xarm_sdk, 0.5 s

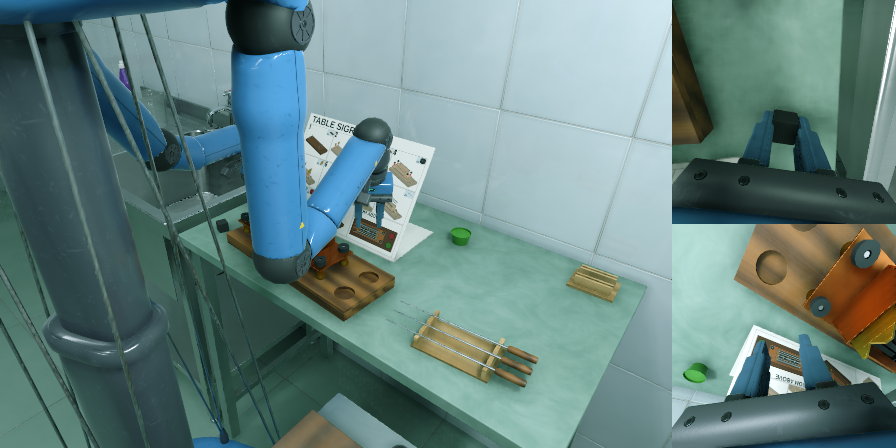R 399 -272 147, 18 6 -98, -31 95 0, 36. L 583 125 21, 0 0 -100, 64 77 0, 27. Base. Camera -523 -521 704, 81 29 -51, 34 -94 0
right.set_servo_cartesian([398.7, -271.8, 146.5, 179.9, 11.0, -162.2])
right.set_gripper_position(326)
left.set_servo_cartesian([582.8, 125.5, 21.1, 179.9, 0.0, 140.4])
left.set_gripper_position(247)
base.move(0.0, 0.0, 0.0)

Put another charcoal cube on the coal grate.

right.set_servo_cartesian([398.8, -272.0, 146.4, 179.9, 11.0, -162.2])
left.set_servo_cartesian([582.0, 124.8, 54.8, 179.9, 0.0, 140.4])
left.set_gripper_position(200)
base.move(-0.2, 0.0, 0.0)
